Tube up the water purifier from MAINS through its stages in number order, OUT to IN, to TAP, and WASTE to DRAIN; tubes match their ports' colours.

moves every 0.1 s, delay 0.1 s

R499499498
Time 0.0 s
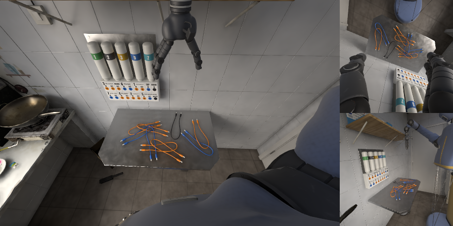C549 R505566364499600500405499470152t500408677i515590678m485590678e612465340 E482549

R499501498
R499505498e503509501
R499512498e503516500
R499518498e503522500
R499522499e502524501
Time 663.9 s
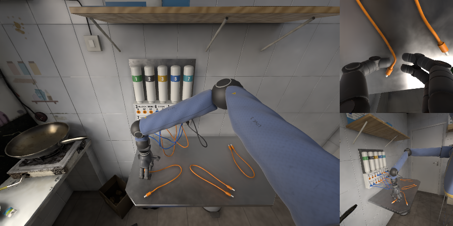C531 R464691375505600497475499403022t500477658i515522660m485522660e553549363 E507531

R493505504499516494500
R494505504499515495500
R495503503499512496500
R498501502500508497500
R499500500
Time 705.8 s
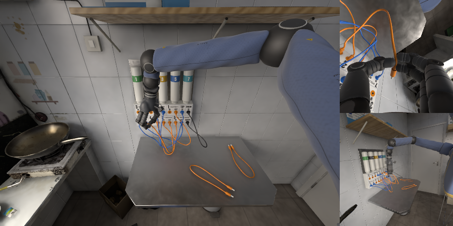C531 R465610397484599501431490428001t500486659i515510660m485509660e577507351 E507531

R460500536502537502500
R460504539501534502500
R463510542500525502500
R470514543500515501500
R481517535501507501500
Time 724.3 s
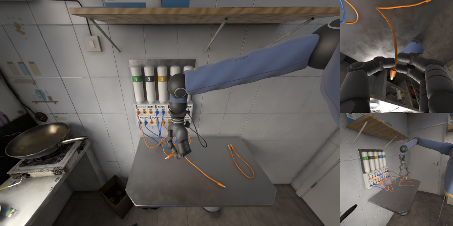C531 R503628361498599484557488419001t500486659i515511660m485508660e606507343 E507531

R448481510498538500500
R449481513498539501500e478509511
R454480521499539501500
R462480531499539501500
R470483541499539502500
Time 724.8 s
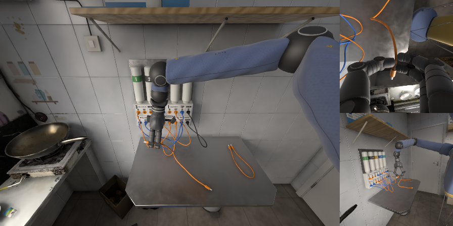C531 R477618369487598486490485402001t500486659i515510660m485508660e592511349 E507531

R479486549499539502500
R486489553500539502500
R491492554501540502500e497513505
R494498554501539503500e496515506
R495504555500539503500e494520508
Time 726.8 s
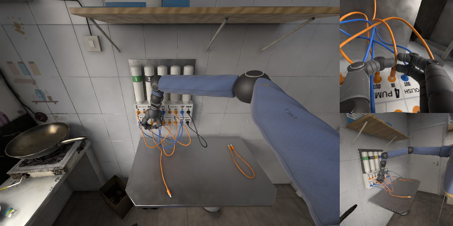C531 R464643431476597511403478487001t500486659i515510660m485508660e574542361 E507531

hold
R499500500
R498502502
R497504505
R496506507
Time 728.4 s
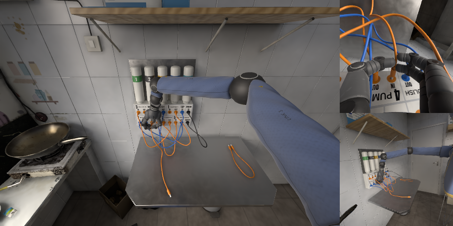C531 R463646435477597512403478488000t500486659i515510660m485508660e570544362 E507531

R498504502
R498505503
R498505503
R499505503
R499504503
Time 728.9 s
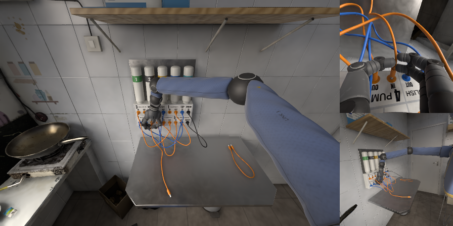C531 R462647436477597512403479488000t500486659i515510660m485508660e569544363 E507531

R500502504
hold
R500500504
hold
Rt500504498
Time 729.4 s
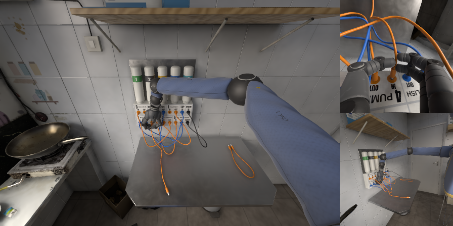C531 R463647437477597512403478488000t500486659i515510660m485509660e569545363 E507531

R499500503
hold
hold
R499501504
R499502505
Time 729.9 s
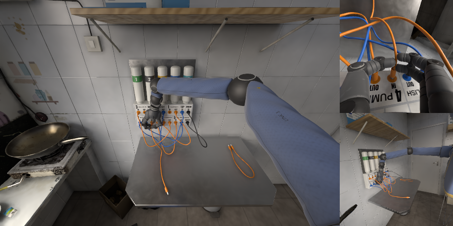C531 R462647437477596512403478489000t500487659i515510660m485509660e569545363 E507531

R500500506
R500497507
R500499508
R500501509
R500501509
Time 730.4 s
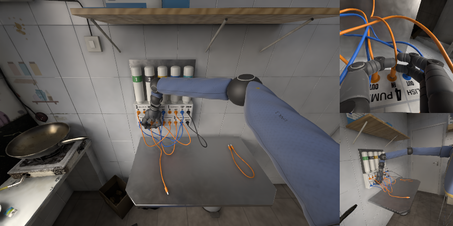C531 R462647438476596512403478489000t500487658i515510660m485509659e568545363 E507531

R500500510
hold
hold
hold
R501500506
R501500504
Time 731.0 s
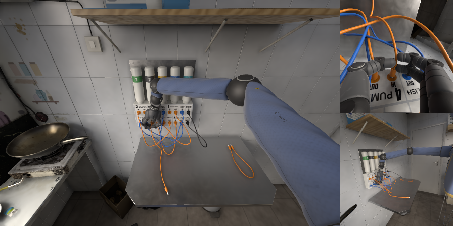C531 R462647439476596513403478489000t500487658i515510660m485509659e568546364 E507531

R500499506
R499499507
R500500509
R502501510
R502501511
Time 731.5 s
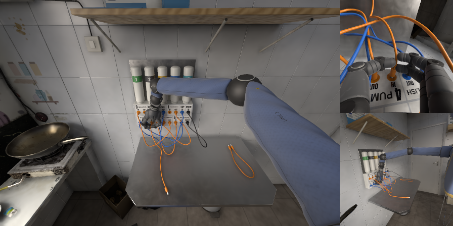C531 R462647439476596513403478489000t500487658i515510660m485509659e568546363 E507531

R501500512
hold
hold
hold
R501500507e494496500
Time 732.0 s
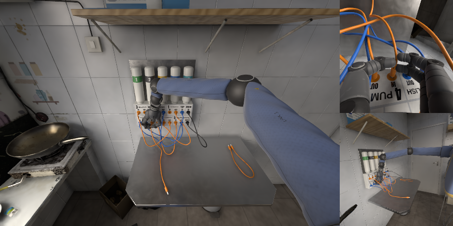C531 R462647440476596513403478489000t500488658i515510660m485509659e568546364 E507531

R501500505e495496500
R501500505t500501499i500499499m500499500e493500501
Rt500498500i500503500m500504501
Rt500495501i500505500m500507501
Rt500495501i500505500m500507501
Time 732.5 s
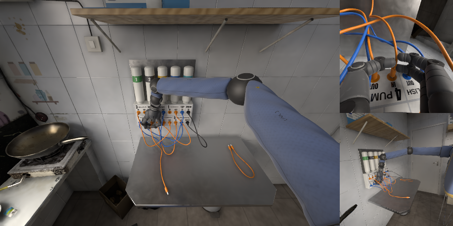C531 R462647439477596513403478489001t500487658i515512660m485510659e568545363 E507531

Rt500494502m500505501
Ri500503500m500502500
Rt500494502
R502500504499497499500t500494503
R502500503503495493500t500493503
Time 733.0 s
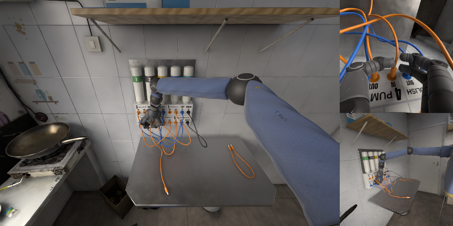C531 R462647439477596513403478489009t500485657i515517660m485516660e568544363 E507531

R503499501507492486500t500493503
R503498499510489480500t500492503
R503498498510487478500t500493503i500499500
R504497499509482479500t500493503
R505498499506478481500t500493503
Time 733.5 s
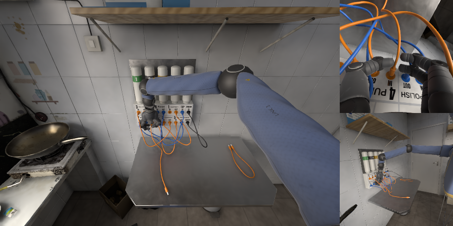C531 R463647438497597525403503477011t500483658i515518660m485516659e556536361 E507531

R505500499503480485500t500494503m500499501
R503500500501484489500i500499500
R501500500500491492500t500498501i500498500
R499500501499496495500t500499501
Rt500500501m500500501
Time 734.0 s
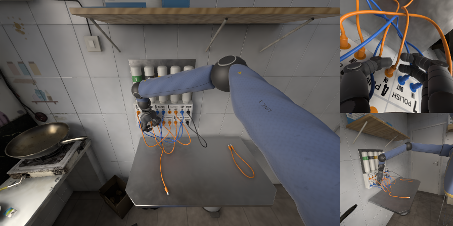C531 R465647438507594533415523452015t500479660i515518661m485516660e549530360 E507531

hold
Rt500500501i500497499
hold
Rt500500499i500494499m500495500
R497499500t500501499
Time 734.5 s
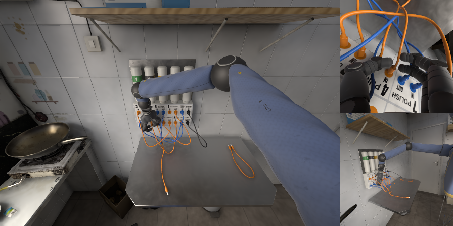C531 R465647438507594534415523452014t500480660i515517661m485516660e549529360 E507531

Ri500494499m500495499
R497499503i500500499m500494499e482500499
R498499506
R498499509t500502499i500497499m500498499
R498500511t500508496i500491496m500494496
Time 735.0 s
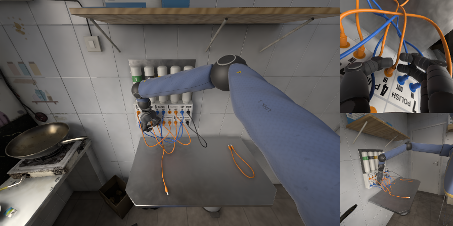C531 R465647439506594533416523452010t500482658i515516661m485512661e548529360 E507531

R498500512t500514493i500485493m500488493
R498500513t500517490i500482490m500484490
R499499513t500514491i500484492m500484491
R499499514t500513493i500486494m500484492
R500499514
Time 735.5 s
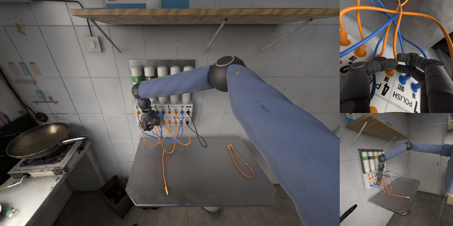C531 R465647441507593536416525451000t500490654i515509657m485510658e547530361 E507531

R501499514
Rt500513492i500486493m500483491
Ri500485493
hold
hold
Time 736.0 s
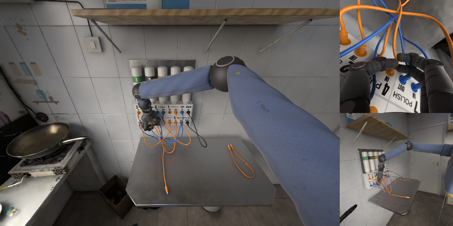C531 R465648442507593537417525451000t500491655i515509657m485511659e548530362 E507531

Rm500482491
R499500512
R497501509
R495502509
R495502512
R496501513
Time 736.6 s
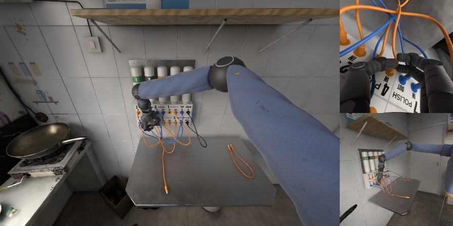C531 R464648442507593537416525451000t500491655i515509658m485510659e547530362 E507531

R498500514
R499500515
R500501515
R500502513t500513492
R499503513
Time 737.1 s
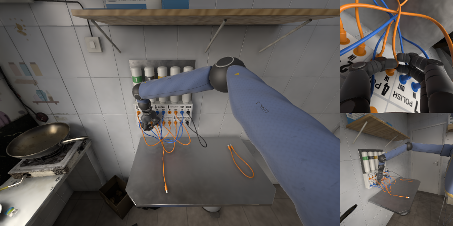C531 R465648443506593537416525452000t500491655i515509658m485511659e548531362 E507531

R498503513
R498502514
R498501514
hold
hold
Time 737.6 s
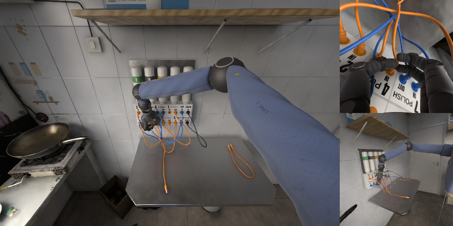C531 R464648443506592538416525452000t500491655i515509658m485511659e547531362 E507531

hold
hold
hold
hold
R499500505
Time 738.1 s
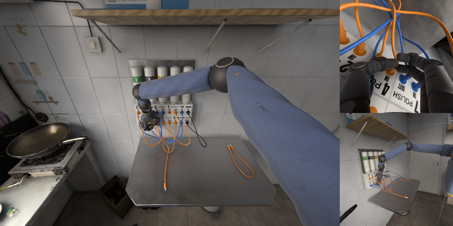C531 R464648443506592538416525452000t500491655i515509658m485510659e548531362 E507531

R499499499
R499500498t500507495i500492496m500489494
Rt500496501i500503500m500502499
Rt500488504i500511502m500510501
Rt500487504i500513502m500511501
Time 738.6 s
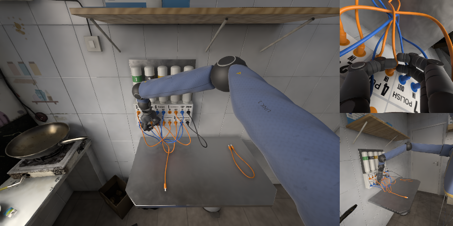C531 R465648440506593536416524452000t500488655i515511659m485511659e549530360 E507531

Rt500487504i500510501m500511501
Rt500488504i500505500m500508501
Rt500489504i500501500
R499498502t500490504i500499500
R499488493t500490505m500504502e490491497
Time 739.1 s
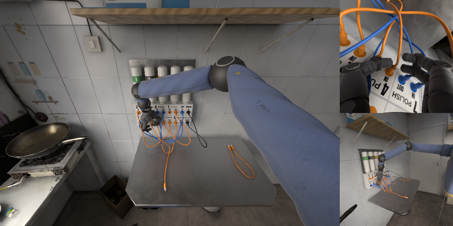C531 R465647440507593535416525452020t500479657i515522660m485522659e548530361 E507531

R499474481i500499500m500503502
R498457468
R499445460498498497500t500499500m500499500
R500441462497489498500t500502499
R503443469496480499500t500505498m500498499e528462486
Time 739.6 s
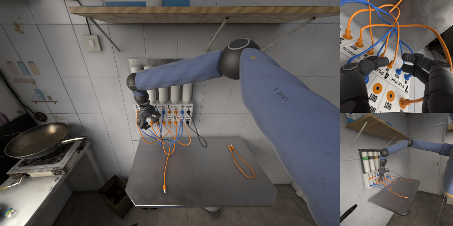C531 R465630426507594534418525449029t500471661i515521660m485524661e553518357 E507531

R510453468495472500500t500506498m500497499e542466485
R516467461495465500500
R519482456494463500500t500503499
R519491452494462499500
R518497450494462499500e547495488
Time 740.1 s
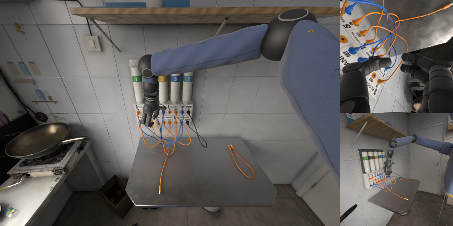C531 R472612407490596526460520411021t500477659i515521660m485521660e576502349 E507531

R517499450495462499500e542496487
R517502451495462498500e535498489
R517507452495461497500e528500491
R516516455495462497500e520501494
R515526459495462497500
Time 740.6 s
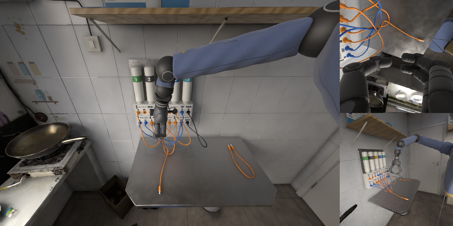C531 R481614382481598509528514405020t500478659i515521660m485521660e596499343 E507531

R512533465496462496500
R510539469497462495500
R508542472498462496500
R507543473499462496500e481508510
R508544474500462495500
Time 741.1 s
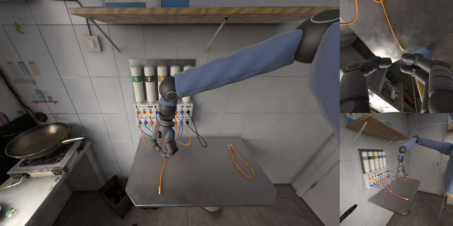C531 R488635364488599493584506446020t500478659i515521660m485521660e596503345 E507531

R508545476501464495500
R507550477501471497500
R506552481500480498500e481527515
R503544488500489499500
R500531496
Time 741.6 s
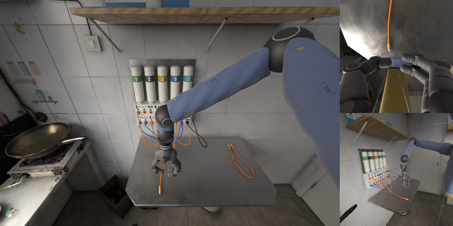C531 R492661353499600490600501496020t500478659i515521660m485521660e583511352 E507531

R499515499
R499504499
hold
hold
R499484499501500499500
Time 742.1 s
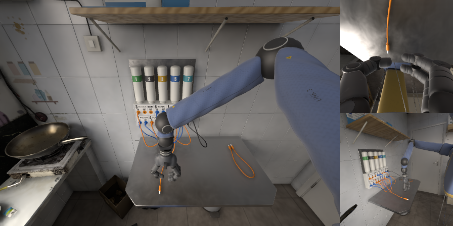C531 R492667352499600491600501497020t500478659i515521660m485521660e581517354 E507531

R496473499
R481481494
R468501489500499499500e469504507
R473515492e470512509
R487520497e484514507
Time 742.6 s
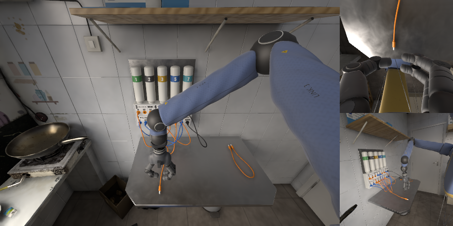C531 R483662350500600492600500498020t500478659i515521660m485521660e574513354 E507531

R498514499e498514505
R501504499e503506502
hold
hold
hold
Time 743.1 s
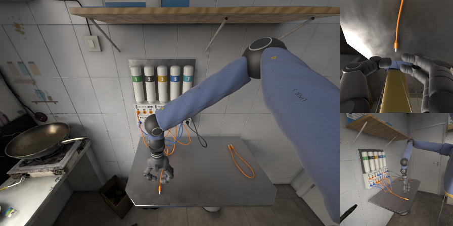C531 R483667350500600491600500498020t500478659i515521660m485521660e570517356 E507531

hold
hold
R499499499
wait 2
R498512506
R497525512
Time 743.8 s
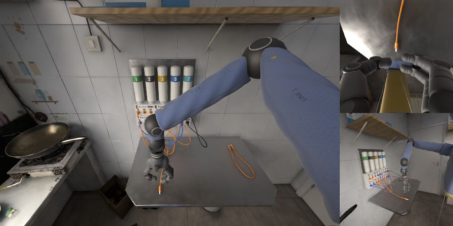C531 R482667350500600491600500498020t500478659i515521660m485521660e571517356 E507531

R497534516500501500500
R497535517
R498536515
R498534511e494528507
R499529507501501501500e496523505
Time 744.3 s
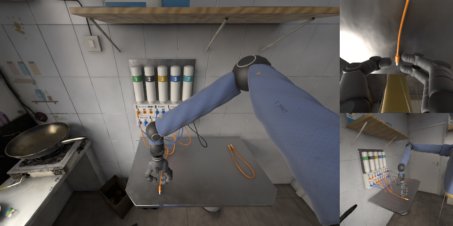C531 R482685357500600491600499497020t500478659i515521660m485521660e567531360 E507531

R498522502
R499515499
R499510499
R499504500
hold
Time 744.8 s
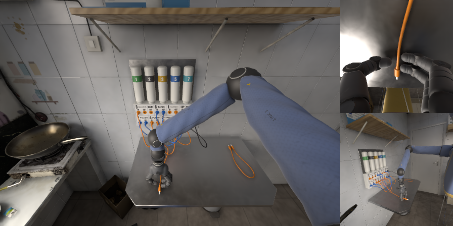C531 R482696359500600491600500496020t500478658i515520659m485521660e565539362 E507531

Rm500499500
Rt500502499i500499501m500497499
Rt500504498i500498500m500496498
Ri500498500
Rt500498501i500502502m500502501
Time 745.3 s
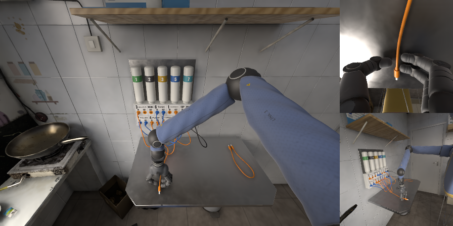C531 R482696360500600492600500496016t500480657i515519658m485518659e565539362 E507531

Ri500503503
Rt500499502m500501502
R499499499t500504501i500498502m500496500
Rm500495500
Rt500504501i500497502m500495500
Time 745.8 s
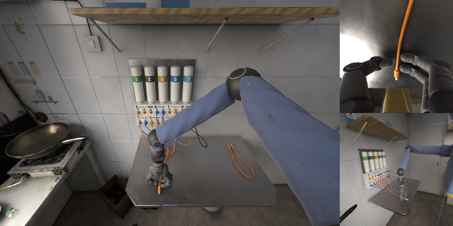C531 R481696360500600492600500496015t500481658i515519658m485518660e565539362 E507531

Rt500503500i500497501m500495500
Rt500503500i500497501m500495500
Rt500503500i500496501m500495500
Rt500503500m500495500
Rt500504500i500496501m500501500
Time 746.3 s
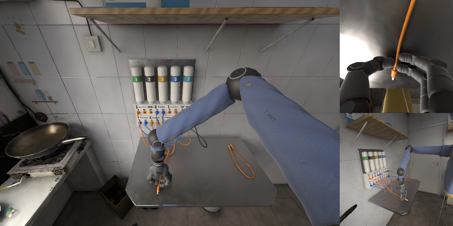C531 R482696360499600492600500496004t500486658i515514659m485511660e565539362 E507531

Rt500499500i500496501
Ri500496501m500501499
Ri500496501
Ri500496501
R498501498i500496501
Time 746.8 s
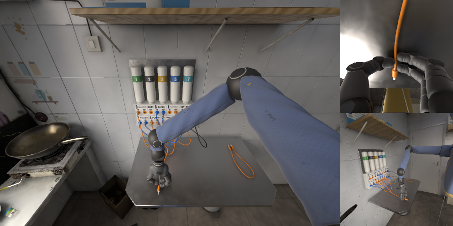C531 R482696360499600492600500496004t500485659i515510659m485512660e565539362 E507531

Ri500495501
hold
Ri500500501
Rt500503499i500499500m500498499
Rt500505498i500498499m500496499
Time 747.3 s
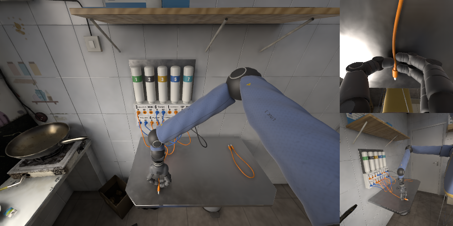C531 R482696360500600492600500496003t500484659i515507660m485512660e565539362 E507531

R499498498m500497498
R499493498
R499486499i500497499m500497499
R499479499m500498499
R499476499t500502499i500498499m500499500
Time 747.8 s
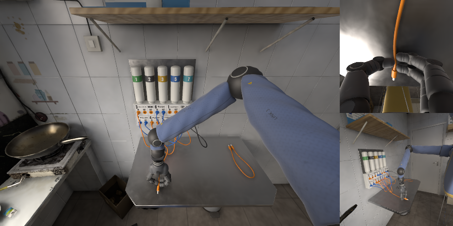C531 R481693359499600492600500496002t500485659i515508660m485511660e566537361 E507531

R499476499
R499482499
R499491500
hold
hold
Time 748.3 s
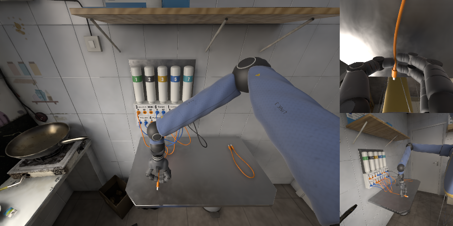C531 R481684360499600492600500496002t500485659i515508660m485511660e568530360 E507531

hold
hold
hold
R500499498
hold
hold
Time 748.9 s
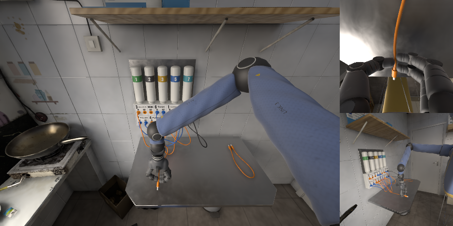C531 R482684359499600492600500496002t500485659i515508660m485511660e568530360 E507531

R499496500
R499482500e500486496
R499465499500501499500
R499448498500507499500
R498440499499516498500
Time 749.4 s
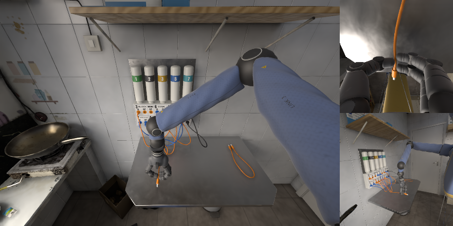C531 R482674359500600492600500494002t500485659i515508660m485511660e569524358 E507531

R498443500499526497500t500503499m500498499
R498449502498535496500t500503498i500497499e513479491
R497455504497538497500t500504498e513484492
R495458507497538497500m500497499e513490494
R493460510497539497500i500496498m500497498e512495496
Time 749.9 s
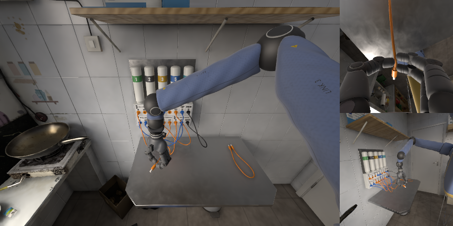C531 R481646361499599489582495443002t500485659i515508660m485511660e577510353 E507531

R492461512497539497500t500504498e510496497
R491462515497538498500e510497497
R490463518496538499500e510499497
R490466520496538500500
R489467522497538500500t500504498
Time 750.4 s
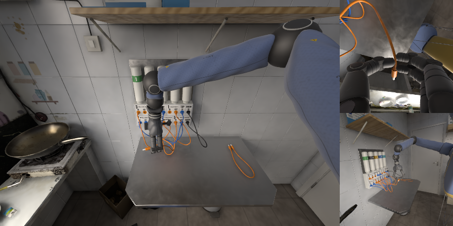C531 R477626369492599486524488404001t500485659i515508660m485510660e583507350 E507531

R487470524497538500500
R484474527498538501500
R483481531498538502500
R482487534499538503500e500514506
R482493535499538503500e497516507
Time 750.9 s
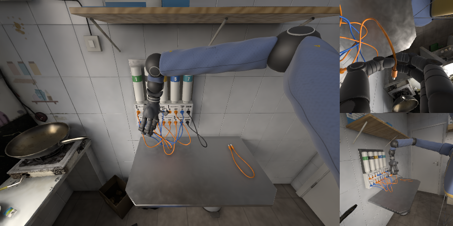C531 R469612387480598491450481416001t500485659i515508660m485510660e586512351 E507531

R482495535499538503500e497518507
R481497535499538504500e496520508
R481499535500538505500e494520508
R481501538501538504500
R480504541501536504500
